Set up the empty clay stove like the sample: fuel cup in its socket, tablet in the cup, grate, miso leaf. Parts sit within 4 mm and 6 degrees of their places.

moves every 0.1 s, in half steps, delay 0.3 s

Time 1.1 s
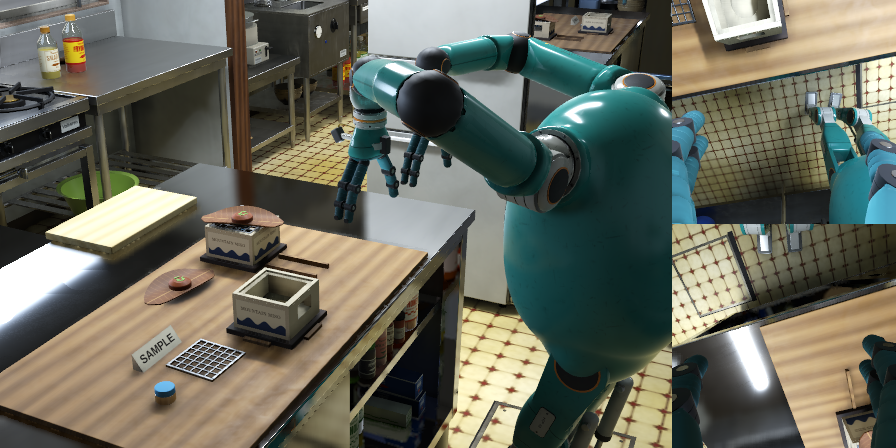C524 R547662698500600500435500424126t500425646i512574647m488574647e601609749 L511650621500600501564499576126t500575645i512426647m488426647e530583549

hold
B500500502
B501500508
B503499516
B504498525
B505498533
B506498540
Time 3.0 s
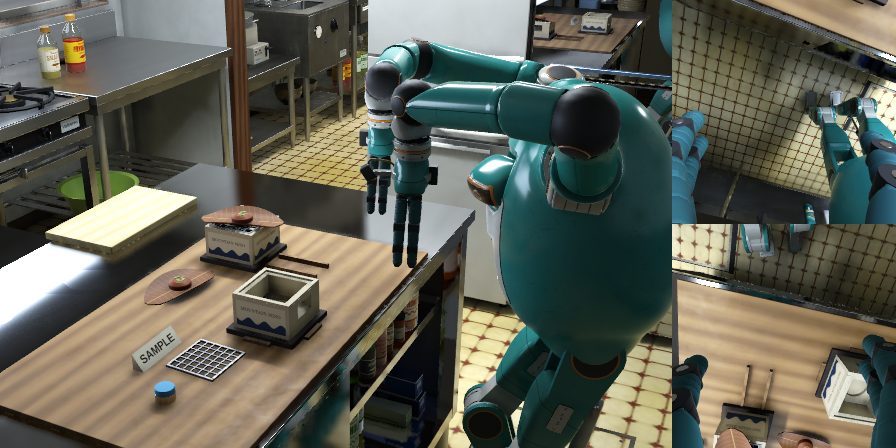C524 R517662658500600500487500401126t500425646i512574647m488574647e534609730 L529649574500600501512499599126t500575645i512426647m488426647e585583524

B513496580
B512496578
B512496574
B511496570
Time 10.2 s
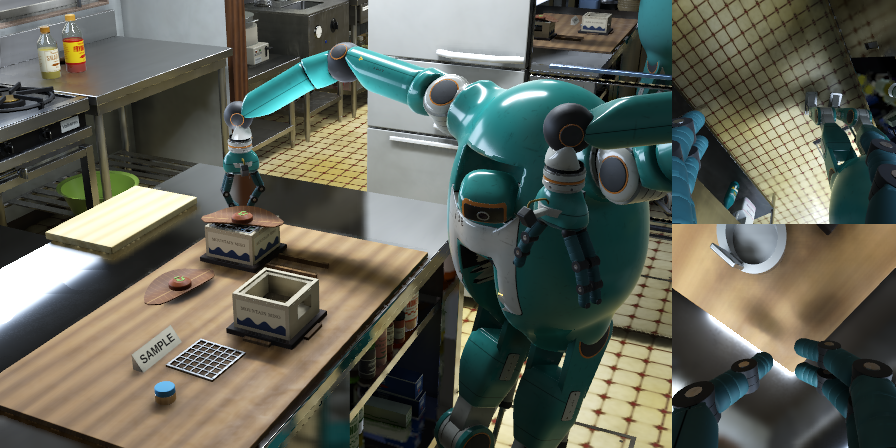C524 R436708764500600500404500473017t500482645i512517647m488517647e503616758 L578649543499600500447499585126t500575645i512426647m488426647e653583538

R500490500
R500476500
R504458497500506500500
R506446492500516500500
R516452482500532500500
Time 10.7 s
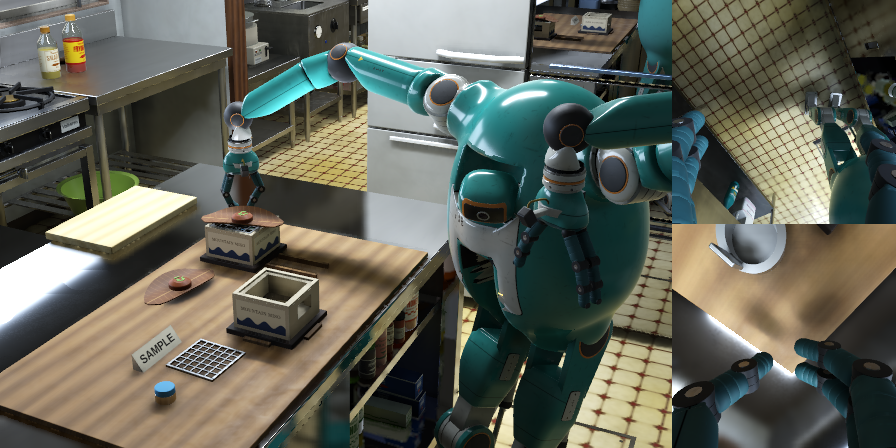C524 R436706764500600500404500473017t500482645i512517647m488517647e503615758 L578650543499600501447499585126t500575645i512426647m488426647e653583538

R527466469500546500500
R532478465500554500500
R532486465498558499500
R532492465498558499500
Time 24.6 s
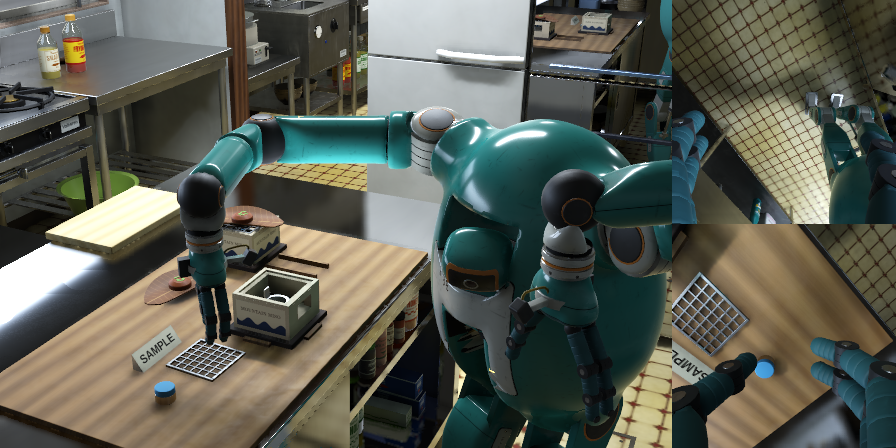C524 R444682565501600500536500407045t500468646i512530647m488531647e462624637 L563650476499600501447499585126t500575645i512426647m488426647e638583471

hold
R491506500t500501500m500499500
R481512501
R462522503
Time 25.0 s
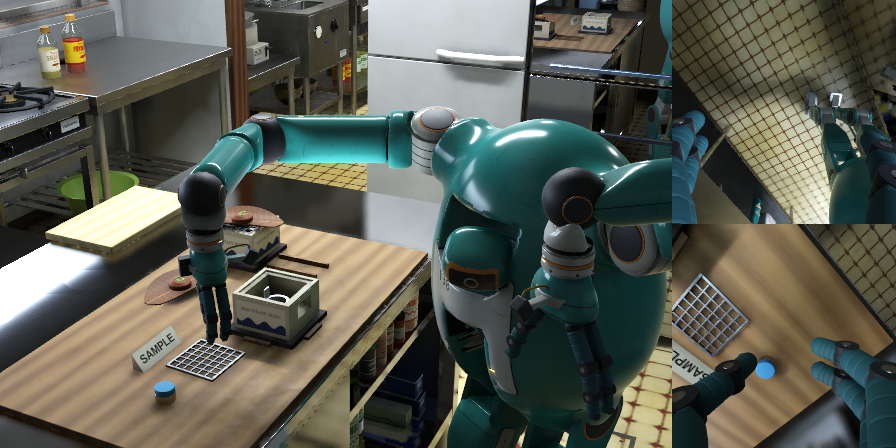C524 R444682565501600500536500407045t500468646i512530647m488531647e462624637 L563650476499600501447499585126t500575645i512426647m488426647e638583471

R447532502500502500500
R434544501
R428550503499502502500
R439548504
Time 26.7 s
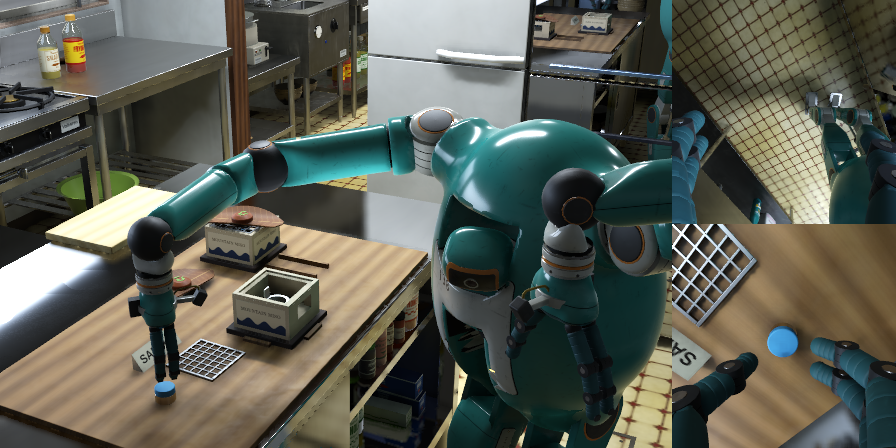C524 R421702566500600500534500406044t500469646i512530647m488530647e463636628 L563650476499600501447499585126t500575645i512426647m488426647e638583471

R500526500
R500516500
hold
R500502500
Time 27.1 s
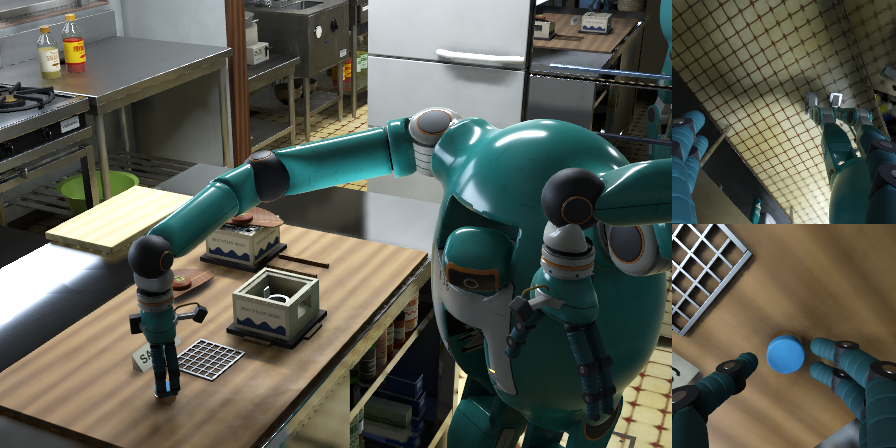C524 R421711567500600500533500406044t500469646i512530647m488530647e464640627 L563650476499600500447499585126t500575645i512426647m488426647e638583471

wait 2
Rt500505500i500495500m500496500
Rt500506500m500495500
Rt500506500i500495500m500495500
Rt500506500i500495500m500495500
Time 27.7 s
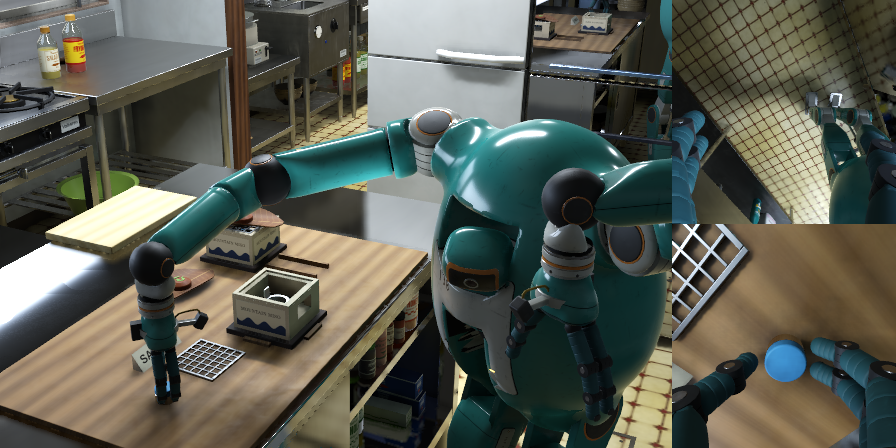C524 R421712567500600500533500406042t500470646i512530647m488529647e464641626 L563650476499600501447499585126t500575645i512426647m488426647e638583471

Rt500506500i500495500m500495500
Rt500506500i500495500m500495500
Rt500501500i500495500m500500499
Rt500505498i500497499m500497499
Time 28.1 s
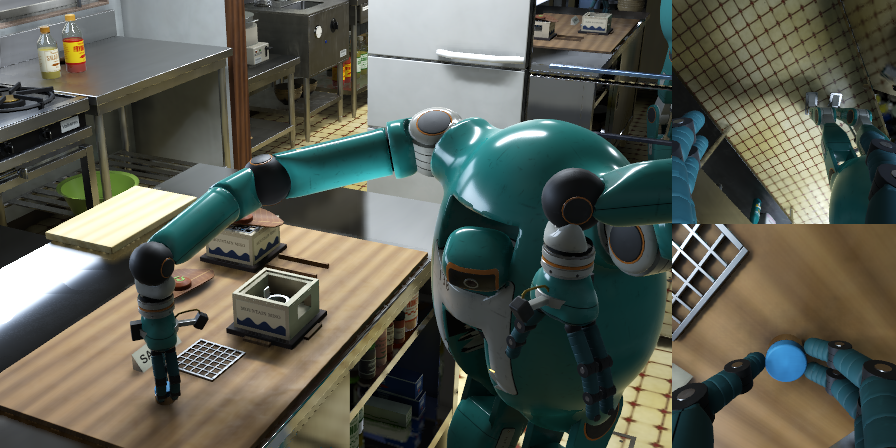C524 R421712567500600500533500406028t500478646i512523647m488523647e464641626 L563649476499600500447499585126t500575645i512426647m488426647e638583471

Rt500509496i500494498m500493498
hold
R500498500
R500490500
R500480500t500508498
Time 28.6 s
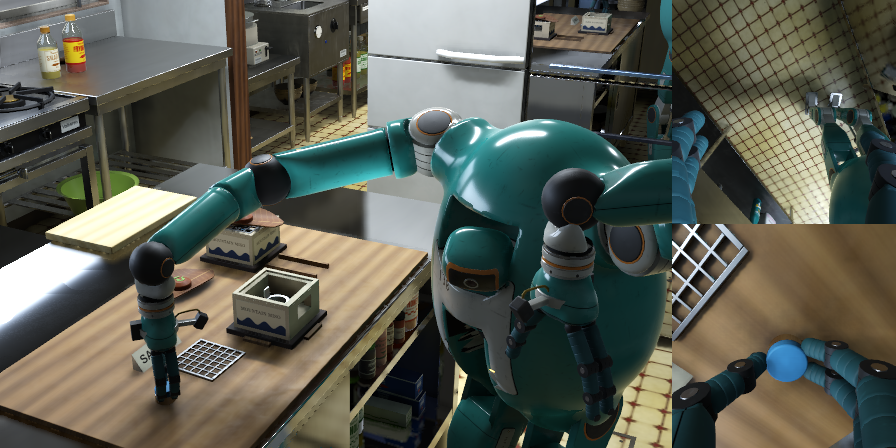C524 R421712567500600500533500406027t500479645i512522647m488523647e464641626 L563650476499600500447499585126t500575645i512426647m488426647e638583471

R503462506e493474517
R510446516e494464533
R524436535498502499500e494462563
R536432555496504498500e499462588
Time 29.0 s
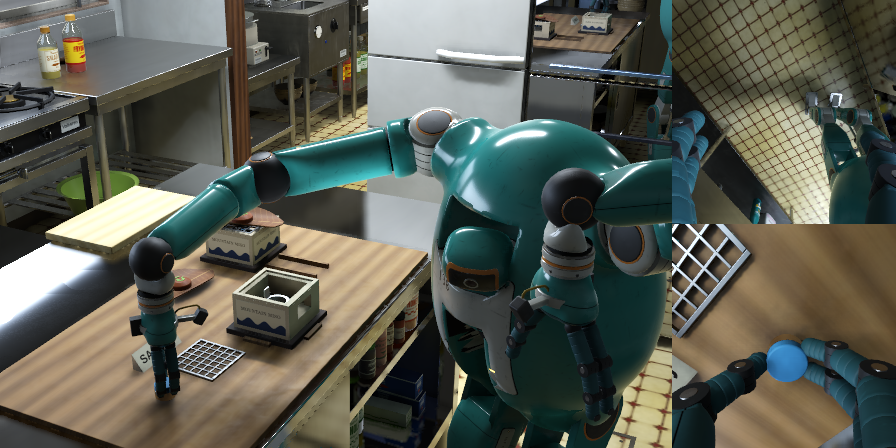C524 R421708567500600500533500406027t500479645i512522647m488523647e463638628 L563649476499600501447499585126t500575645i512426647m488426647e638584471

R550444573495504497500e509466604
R555452581495504497500t500510497i500493498m500492498e517466609
R558462587495504497500t500511496i500492497e526466609
R562472589496504495500i500491497m500491497e535466606
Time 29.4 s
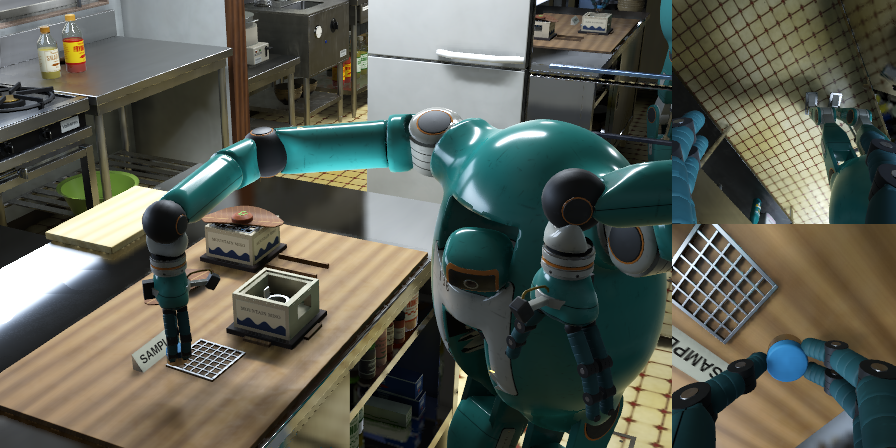C524 R429694578500600497531497405027t500479646i512522647m488523647e463630646 L563650476499600501447499585126t500575645i512426647m488426647e638584471

R562474589496504495500
R563480592495504497500
R562486593495504497500m500491498
R563488592495504497500
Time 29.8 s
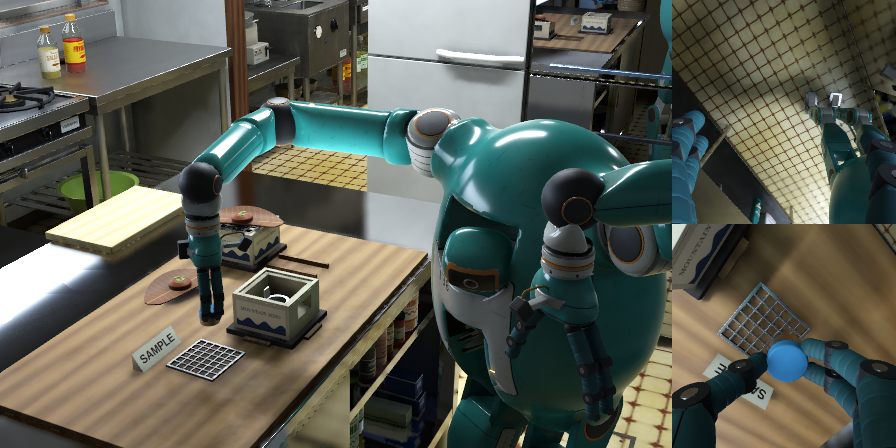C524 R444686600501600493528493404026t500479645i512522647m488523646e471622669 L563650476499600501447499585126t500575645i512426647m488426647e638584471

R561492591
R560496588497504496500
R551502574
R541506560498502499500
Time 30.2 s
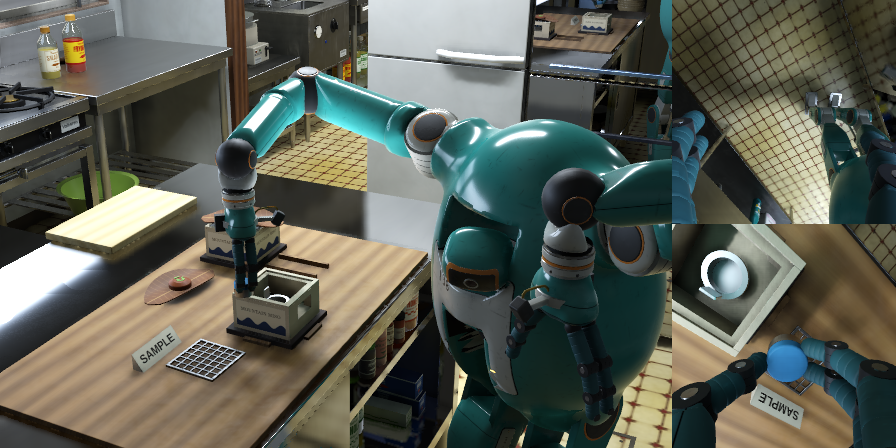C524 R457684620502599490526490404026t500479645i512522647m488523647e486610689 L563650476499600501447499585126t500575645i512426647m488426647e638584471

R526510541498500499500
R514512521
R504508509
hold
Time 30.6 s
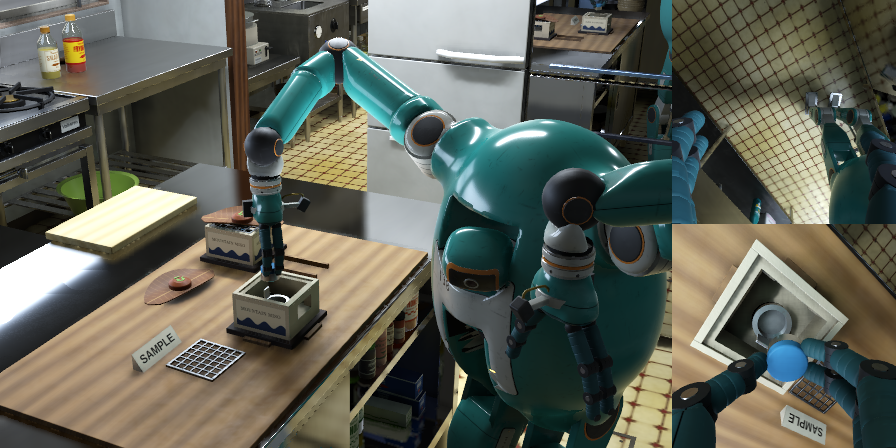C524 R465685630502599488524488404026t500479645i512522647m488523647e500600696 L563650476499600501447499585126t500575645i512426647m488426647e638584471

hold
hold
R501510498
R503522499
R504536500
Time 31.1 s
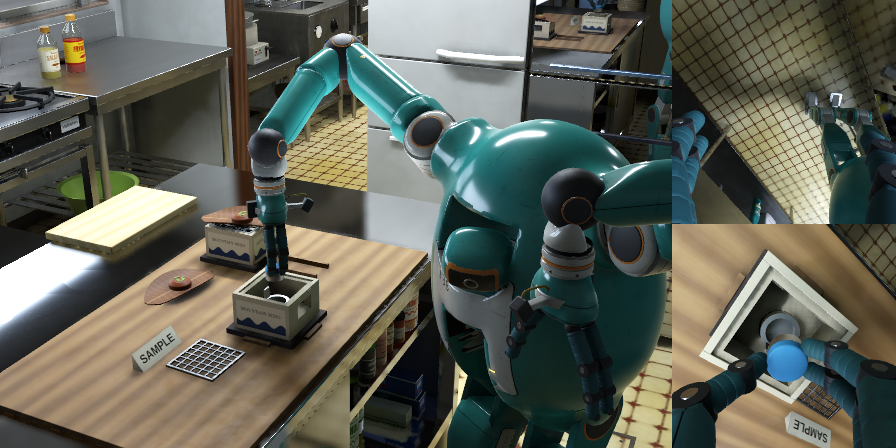C524 R466686632503599488524488404026t500479645i512522646m488523647e500599696 L563650476499600500447499585126t500575645i512426647m488426647e638584471

R503544499
R503540499
R500530500
R500522500500502500500
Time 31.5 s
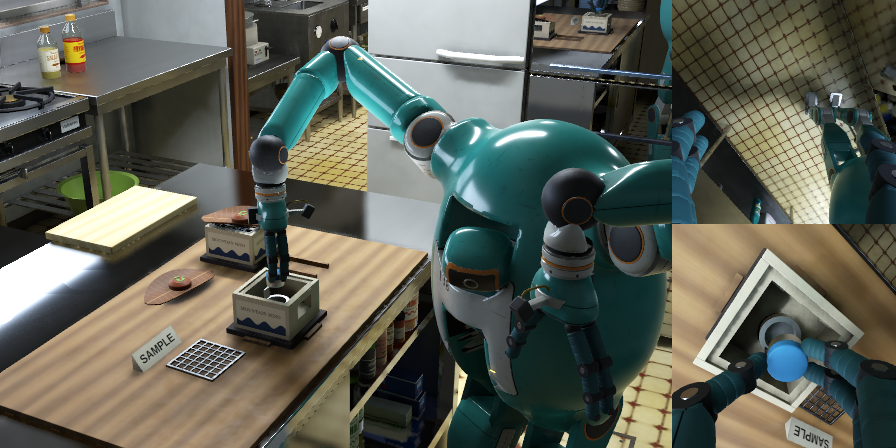C524 R466694631503599488524488404026t500479645i512522646m488523647e498602696 L563650476499600501447499585126t500575645i512426647m488426647e638584471

R500514500
R498508504500500500500
R499506506
R501508503504500500500
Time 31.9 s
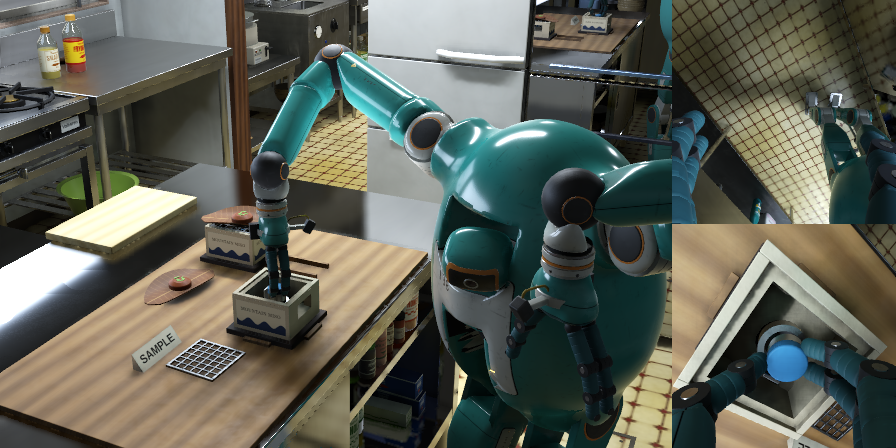C524 R466699631503599488524488404026t500479645i512522646m488523647e496605695 L563649476499600500447499585126t500575645i512426647m488426647e638584471

R501510498510500503500
R501510494514500503500
R500510496512500502500
R499506497
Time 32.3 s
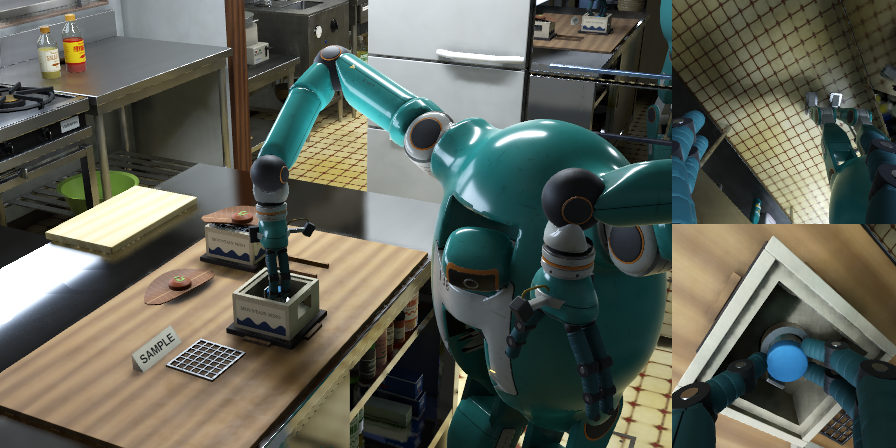C524 R466700632503600490524490403026t500479645i512522646m488523647e495606695 L563650476499600501447499585126t500575645i512426647m488426647e638584471

R500502500502500501500
hold
hold
R501500498t500508498i500493498m500493498
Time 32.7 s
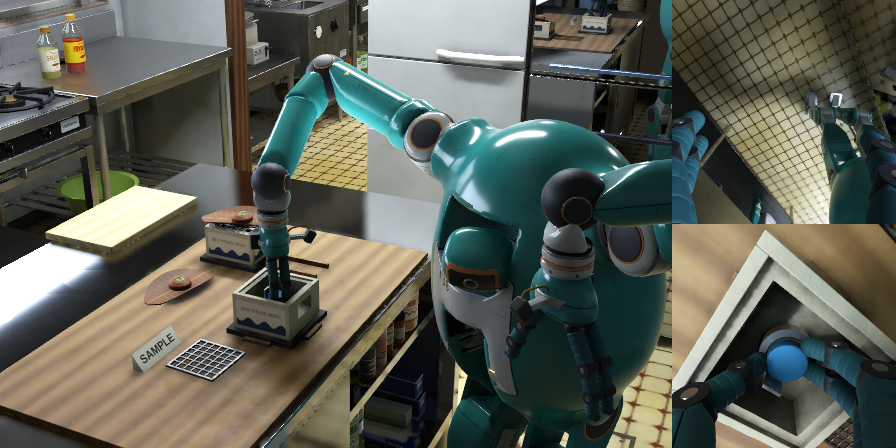C524 R466702632501600497524497403026t500479645i512522646m488523647e492609694 L563650476499600500447499585126t500575645i512426647m488426647e638584471

R501498498t500503499i500498499m500498499
R500496500t500499500i500501500m500501500
R500494500t500498500i500502500m500502500
R500486500t500497500i500503500m500503500
R500476500t500496500i500504500m500504500
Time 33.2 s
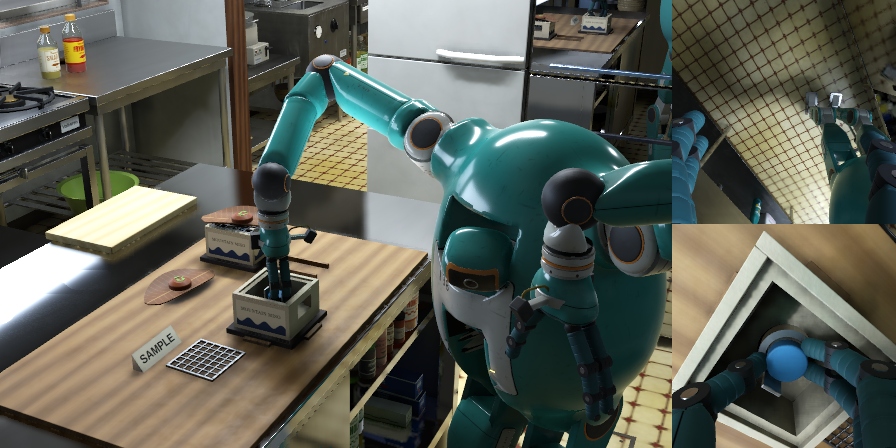C524 R466702631501600497524497403028t500478646i512523647m488524647e492609694 L563650476499600501447499585126t500575645i512426647m488426647e638584471

R498456499500498500500t500487500i500512500m500512500
R494440495500496500500t500480500i500519500m500519500
R475446474500486500500t500475500i500525500m500524500
R455464452502474501500t500481500
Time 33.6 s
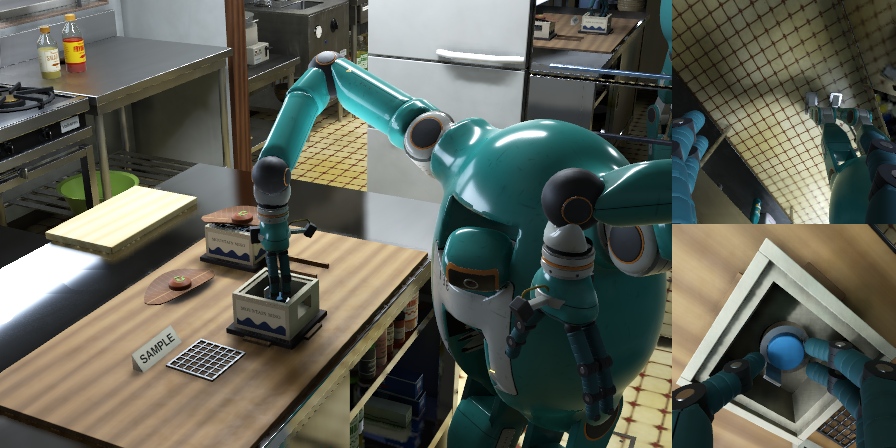C524 R466696631501600497524497403039t500472646i512528647m488529647e494606694 L563650476499600500447499585126t500575645i512426647m488426647e638584471

R446484440502464501500e443540459
R442498438500460500500t500495499e440542450
R445508442500460500500
R450516444502458501500
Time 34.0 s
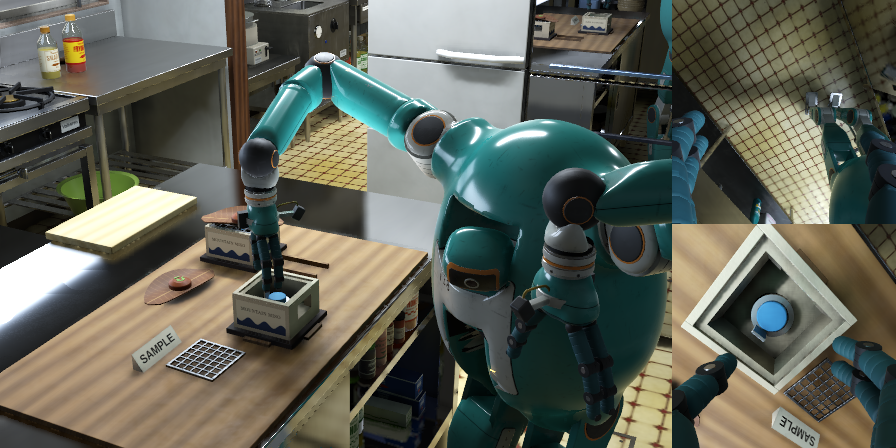C524 R458688623501600498541498409086t500448646i512551647m488551647e487610689 L563650476499600500447499585126t500575645i512426647m488426647e637583471

R448516443501458503500
R448522443501458503500
R451532447501460503500
R455540452499464502500
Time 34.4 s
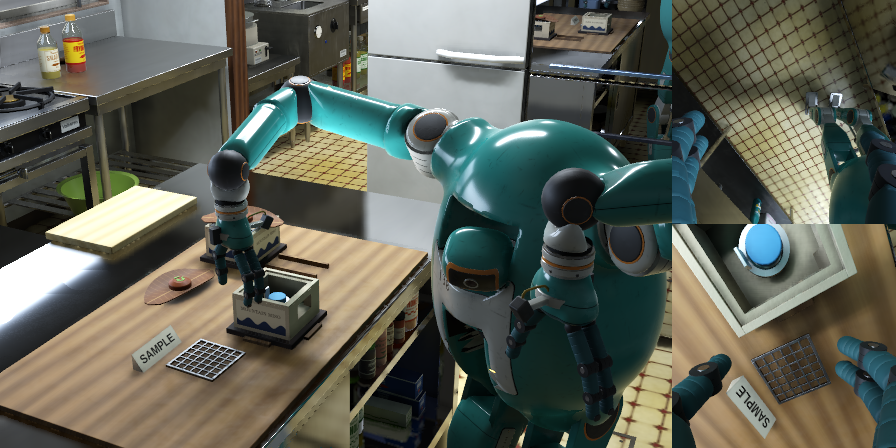C524 R446690610502600499567498426089t500446645i512553647m488553647e476620678 L563649476499600500447499585126t500575645i512426647m488426647e638583471

R466542462499470502500
R477542474501478503500
R487534486501488503500
R496522495499494502500
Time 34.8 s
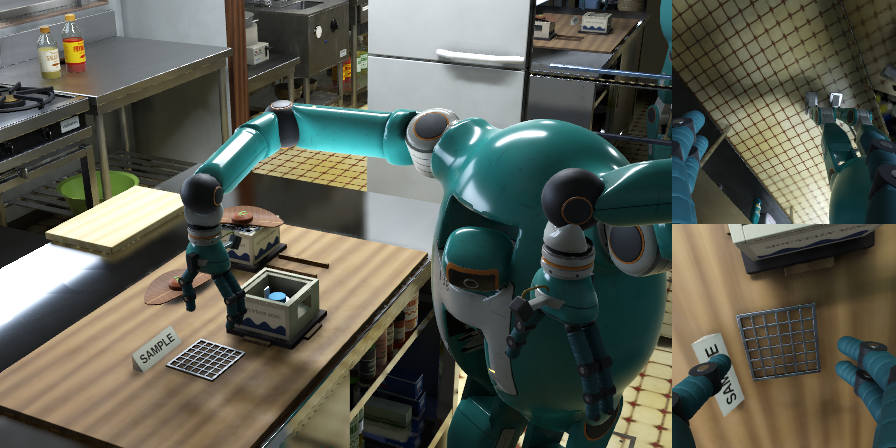C524 R437698600501600499585498447090t500446645i512553647m488553647e469628666 L563650476499600500447499585126t500575645i512426647m488426647e638583471

R498510499
R500504500
hold
hold
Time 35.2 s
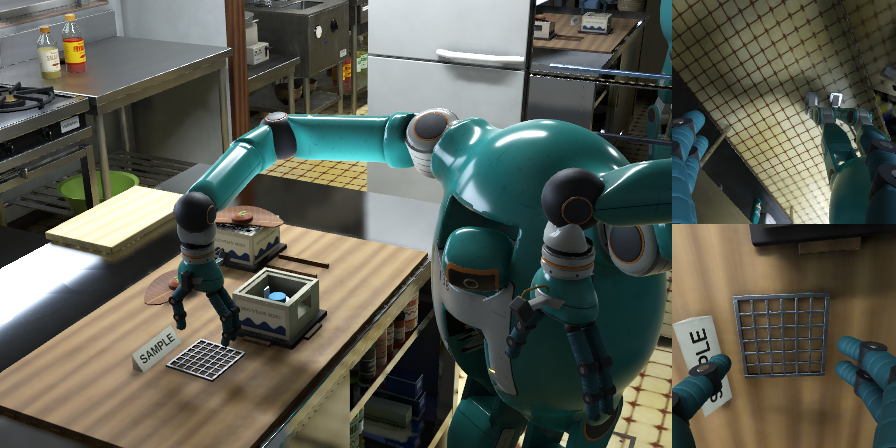C524 R435703598500600500588500453090t500446645i512553647m488553647e468631663 L563649476499600500447499585126t500575645i512426647m488426647e638583471

R500510500
R500520500
R500534500501502498500
R498544499
R498544499
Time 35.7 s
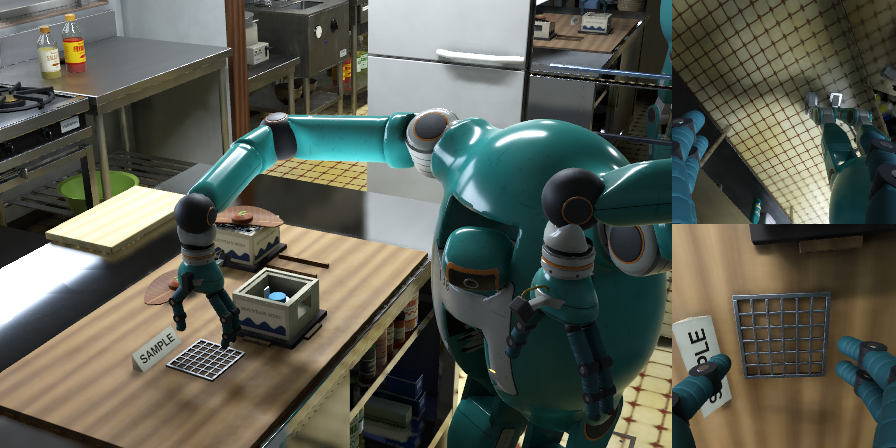C524 R435705598500600499588499453090t500446645i512553647m488553647e468632663 L563650476499600501447499585126t500575645i512426647m488426647e638583471

R500536500498500499500
R499524502
R500516500
hold
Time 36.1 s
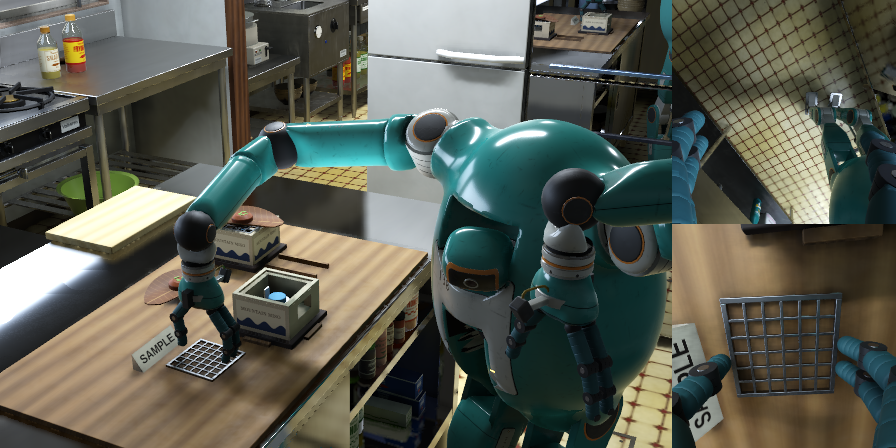C524 R434713598501600500588499452090t500446645i512553647m488553647e468637661 L563650476499600500447499585126t500575645i512426647m488426647e638583471

hold
hold
Rt500508501i500495500m500496500
Rt500509501m500495500
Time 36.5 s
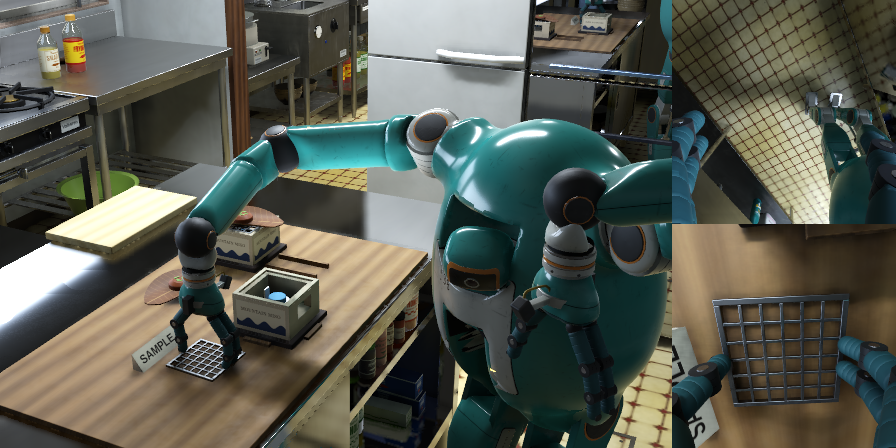C524 R434715598501600499588499452088t500447645i512552646m488552646e468638661 L563650476499600501447499585126t500575645i512426647m488426647e638583471

Rt500508500i500494500m500495500
Rt500505500i500494500m500494500
Ri500499500m500499500
hold
Rt500504501i500495501m500495501
Rt500514501i500486501m500486501
Rt500525499i500479500m500479500
R499512502t500527497i500477499m500477499
hold
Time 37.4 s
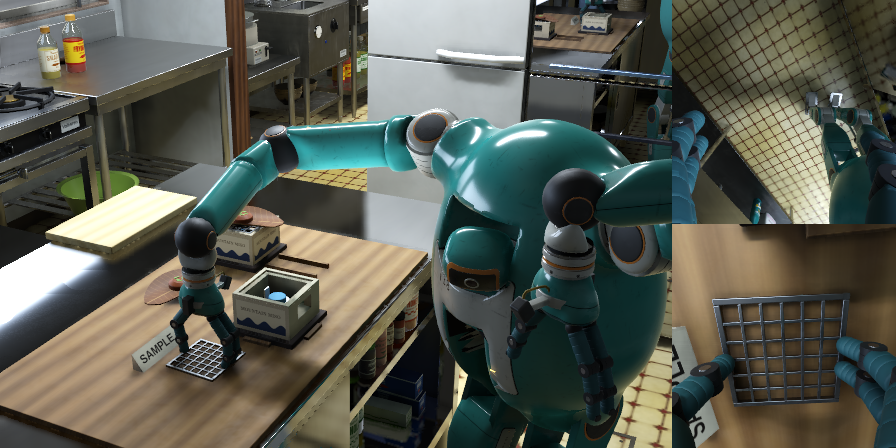C524 R434715598501600499588499452085t500449645i512551646m488551646e468638661 L563650476499600501447499585126t500575645i512426647m488426647e638583471

R499504502
R499492502
R499466502e498476504
R501440503t500525498i500480499m500480499
R513420514t500524498
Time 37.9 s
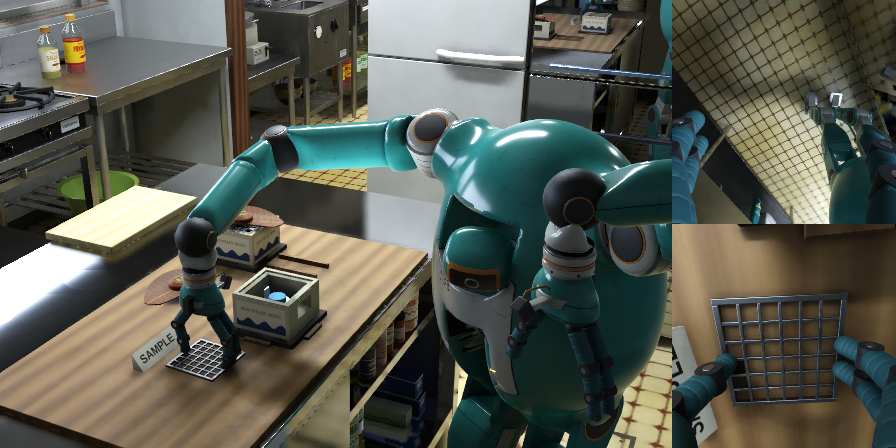C524 R435715598501600499588499452082t500450645i512550647m488549647e468637661 L563650476499600501447499585126t500575645i512426647m488426647e637583471

R526414527501498498500t500523498i500481499m500481499
R542420545502498496500
R556432557502498496500t500523498
R565444566502498496500
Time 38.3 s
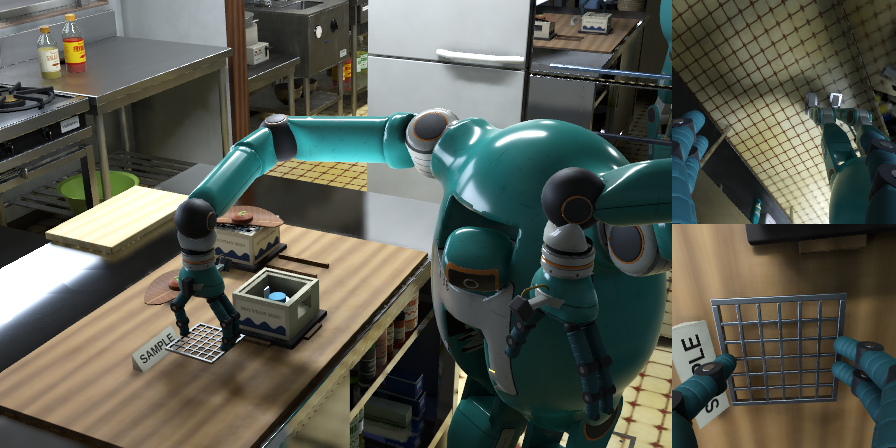C524 R436701600501600499588499452082t500450646i512549647m488549647e470628667 L563649476499600500447499585126t500575645i512426647m488426647e638583471

R570454573502496496500
R574466575500496496500
R572476574500498496500
R561486564502498496500
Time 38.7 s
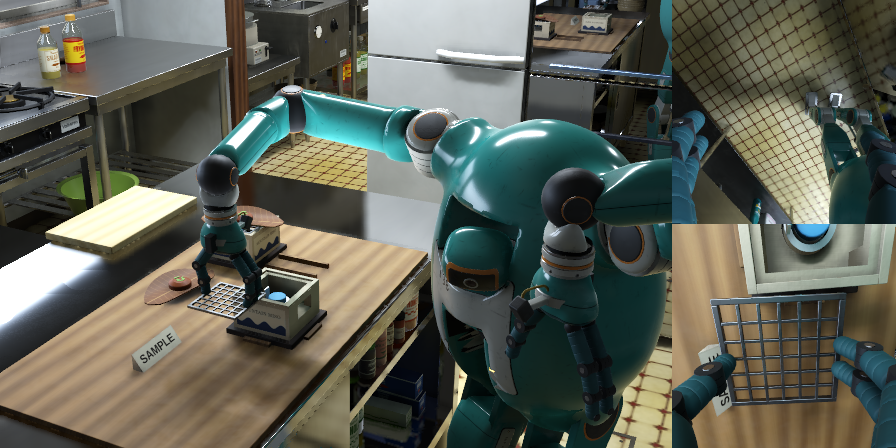C524 R449687613503600500589498454082t500450646i512549647m488549647e479616682 L563649476499600501447499585126t500575645i512426647m488426647e638583471

R550494551502498496500
R534502534
R519506519
R509506509
